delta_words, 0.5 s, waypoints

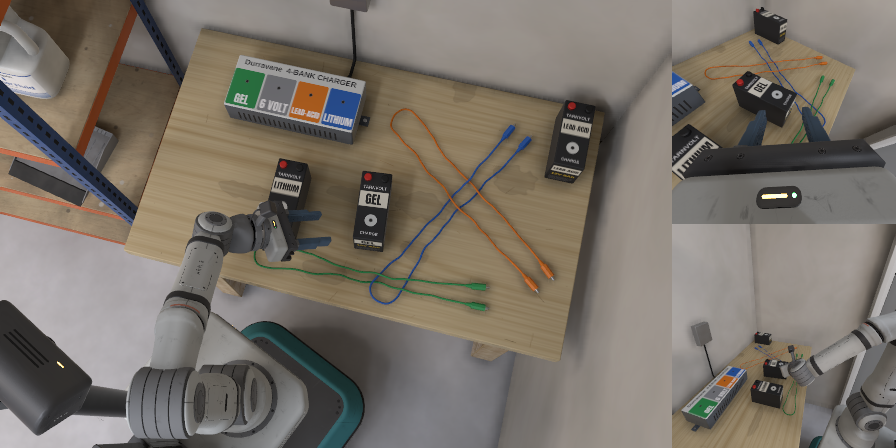R -110 1366 385, 84 52 19, 33 -21 -92, 51. Base. Camera 1538, -5 96 28, 100 6 0

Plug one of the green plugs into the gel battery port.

R right 145 down 41 near 18 tipaway 4 cw 16 tipleft 9 close 15 B500500500
